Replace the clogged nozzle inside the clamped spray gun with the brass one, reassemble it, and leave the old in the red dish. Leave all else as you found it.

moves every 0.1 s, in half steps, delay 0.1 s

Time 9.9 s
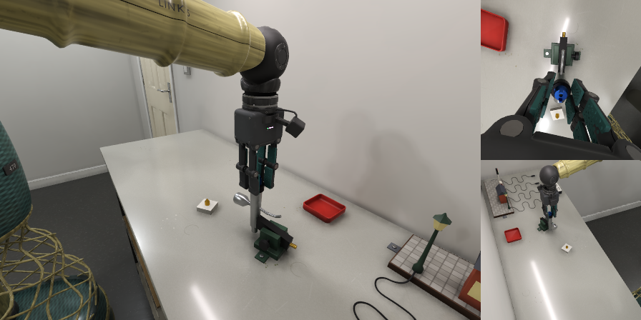C525 R510557346500600500429500430029e418483271

R498500504500394500500
R500500504500396502500
R500500504500394500500e508526490
R500500504500394500500
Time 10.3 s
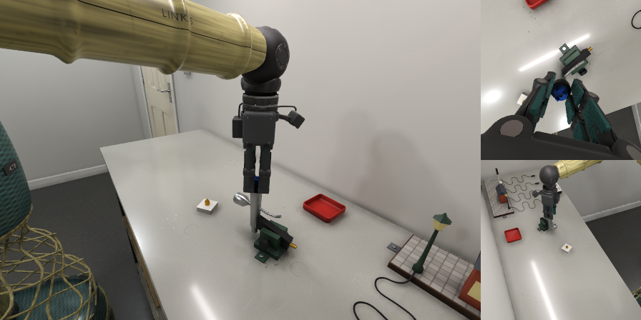C525 R510556346500600500499500400029e420488269

R498500504500398500511
R498500504500428500500e506518494
R500500504500468500500
hold
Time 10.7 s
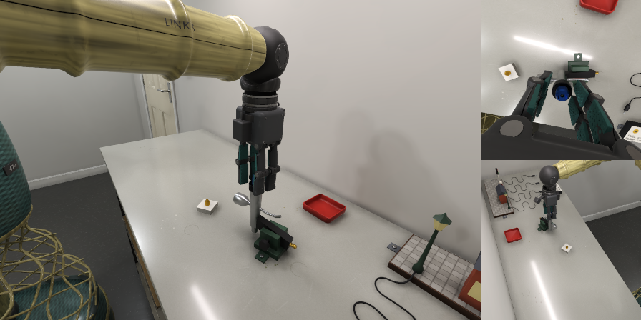C525 R510557347500600500557500418040e421493267

hold
R498498502500500500500
R498498502
hold
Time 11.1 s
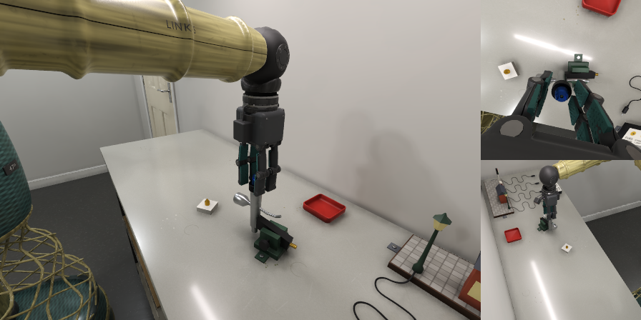C525 R510557347500600500558500419040e421493267

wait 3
R498498502
hold
R498498502
hold
hold
R500498502500544500500
R500498502500588500500
R498498502500604500500e494480508
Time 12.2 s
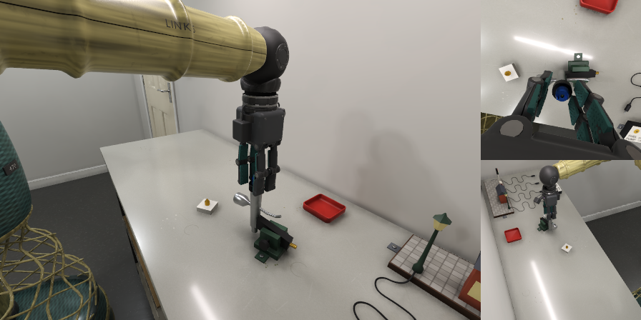C525 R510557347500600500547500412040e421492267

R498500500500608500500
R500500500500608500500
R500498502500608500500e494476512
R498496502500606500500
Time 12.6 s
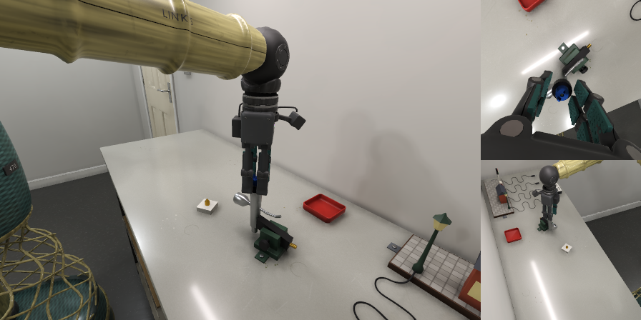C525 R510557347500600500471500404040e419487269

R498500500500606500500e494476512
R500500500498608500500
R500500502498606500500e491472518
R498498502500608500500
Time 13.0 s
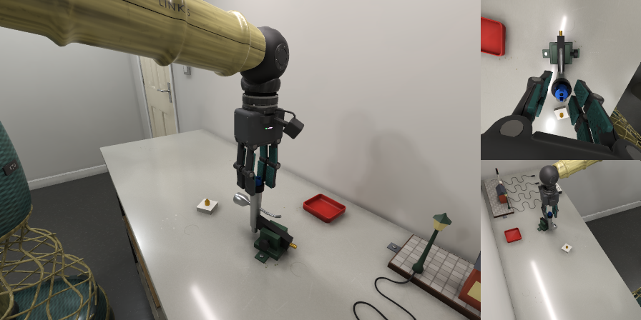C525 R510557347500600500412500453040e418482272

R498498500500610500500e489470520
R500498500500610500500
R500498500498612500500e489466526
R498498502498612500500
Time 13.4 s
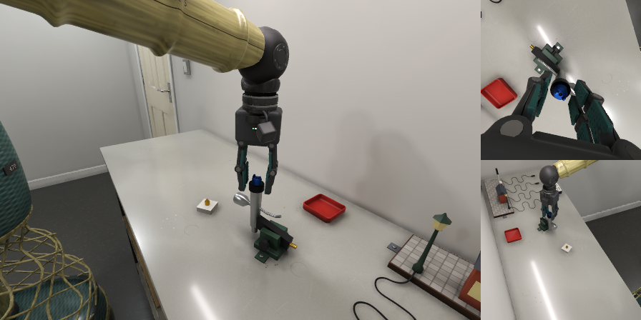C525 R510557347500600500405500531040e416475277

R498498500500612500500
R500498500500612500500e487464534
R500498502500612500500
R500500502500612500500e487462542
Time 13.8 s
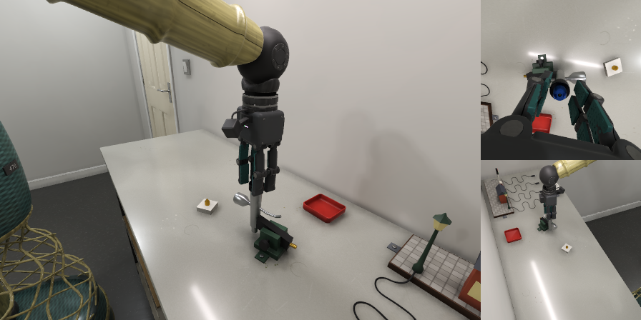C525 R510556347500600500460500591040e413467284

R498498502498612500500
R498498500498612500500e486462550
R500498500500612500500
R500498500500612500500
